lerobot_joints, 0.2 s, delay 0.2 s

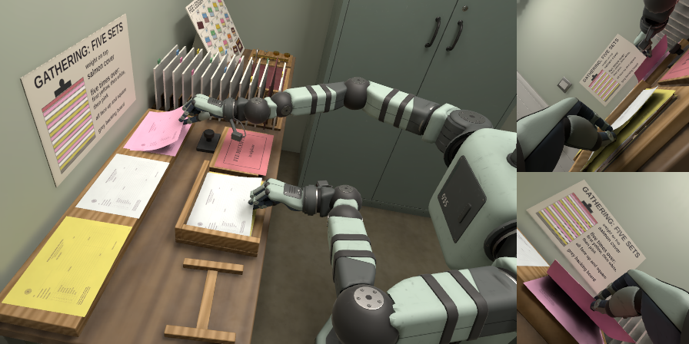R joints 88 38 85 70 1 28 -85, 779 -223 87, 72 4 -70, 70 4 72, 0, tips 13 35 105, 14 45 106, 5 37 57, -8 35 51. L joints 85 25 80 119 0 95 -79, 546 10 50, 69 -1 -73, -73 -4 -68, 0, tips 12 -30 105, 14 -42 105, 5 -37 60, -8 -34 53. Torso joints 610. Base. Camera 513 591 610, 4 -78 -63, -98 -15 11
{"right_j1.pos": 87.8, "right_j2.pos": 38.3, "right_j3.pos": 84.7, "right_j4.pos": 69.8, "right_j5.pos": 1.4, "right_j6.pos": 28.0, "right_j7.pos": -85.5, "right_grip.pos": 0, "right_thumb_x.pos": 12.7, "right_thumb_y.pos": 35.4, "right_thumb_z.pos": 105.3, "right_index_x.pos": 14.4, "right_index_y.pos": 45.3, "right_index_z.pos": 106.1, "right_middle_x.pos": 5.5, "right_middle_y.pos": 36.8, "right_middle_z.pos": 57.3, "right_ring_x.pos": -8.2, "right_ring_y.pos": 34.8, "right_ring_z.pos": 50.9, "left_j1.pos": 84.7, "left_j2.pos": 25.1, "left_j3.pos": 79.9, "left_j4.pos": 118.9, "left_j5.pos": -0.4, "left_j6.pos": 94.5, "left_j7.pos": -79.2, "left_grip.pos": 0, "left_thumb_x.pos": 12.1, "left_thumb_y.pos": -30.4, "left_thumb_z.pos": 105.2, "left_index_x.pos": 14.1, "left_index_y.pos": -42.4, "left_index_z.pos": 105.2, "left_middle_x.pos": 5.3, "left_middle_y.pos": -36.6, "left_middle_z.pos": 60.4, "left_ring_x.pos": -8.4, "left_ring_y.pos": -33.8, "left_ring_z.pos": 53.2, "t1.pos": 609.6, "forward.pos": 0.0, "left.pos": 0.0, "turn_left.pos": 0.0}

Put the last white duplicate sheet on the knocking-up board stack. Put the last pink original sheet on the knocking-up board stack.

{"right_j1.pos": 91.8, "right_j2.pos": 44.5, "right_j3.pos": 86.1, "right_j4.pos": 83.6, "right_j5.pos": -0.6, "right_j6.pos": 35.8, "right_j7.pos": -87.4, "right_grip.pos": 0, "right_thumb_x.pos": 13.3, "right_thumb_y.pos": 43.7, "right_thumb_z.pos": 102.6, "right_index_x.pos": 15.4, "right_index_y.pos": 36.5, "right_index_z.pos": 103.3, "right_middle_x.pos": 5.5, "right_middle_y.pos": 36.8, "right_middle_z.pos": 57.2, "right_ring_x.pos": -8.2, "right_ring_y.pos": 34.9, "right_ring_z.pos": 50.8, "left_j1.pos": 78.2, "left_j2.pos": 28.1, "left_j3.pos": 89.5, "left_j4.pos": 122.0, "left_j5.pos": -1.1, "left_j6.pos": 93.8, "left_j7.pos": -90.2, "left_grip.pos": 0, "left_thumb_x.pos": 12.4, "left_thumb_y.pos": -29.1, "left_thumb_z.pos": 104.5, "left_index_x.pos": 13.2, "left_index_y.pos": -50.2, "left_index_z.pos": 105.5, "left_middle_x.pos": 5.3, "left_middle_y.pos": -36.7, "left_middle_z.pos": 61.9, "left_ring_x.pos": -8.4, "left_ring_y.pos": -34.1, "left_ring_z.pos": 55.7, "t1.pos": 611.2, "forward.pos": -0.1, "left.pos": 0.1, "turn_left.pos": 0.0}
